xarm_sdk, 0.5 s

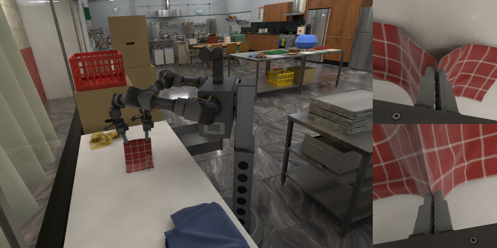R 505 90 922, 9 5 -99, 48 -88 0, 2. L 622 154 921, -15 -8 -99, 48 -88 0, 4. Base. Camera -148 1330 1604, 27 -88 -40, -96 -27 -5
right.set_servo_cartesian([505.4, 90.2, 922.1, -179.8, -6.1, 28.9])
right.set_gripper_position(17)
left.set_servo_cartesian([622.4, 154.3, 921.0, 180.0, 9.8, 28.8])
left.set_gripper_position(32)
base.move(0.0, 0.0, 0.0)

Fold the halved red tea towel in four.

right.set_servo_cartesian([504.9, 89.4, 1007.9, -179.8, -5.9, 28.8])
right.set_gripper_position(0)
left.set_servo_cartesian([622.1, 154.5, 1007.8, 180.1, 9.9, 28.8])
left.set_gripper_position(5)
